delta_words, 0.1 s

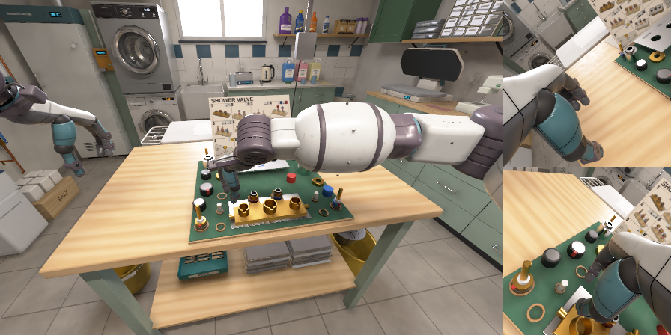R -68 390 452, -2 100 -2, -47 1 88, 19, tips 21 31 153, 23 86 155, 8 55 93. L -411 246 419, 0 100 0, 0 0 -100, 75, tips 21 -11 154, 30 -105 155, 6 -106 154. Base. Head -10 33. Camera 482, 0 55 84, 100 0 0

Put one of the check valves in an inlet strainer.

R left 29 down 4 near 13 cw 3 tipright 1 close 1t500500500i500500500m500500500 L up 1 tipaway 0 open 1t500500500i500500500m500500500 B500500500 E500501
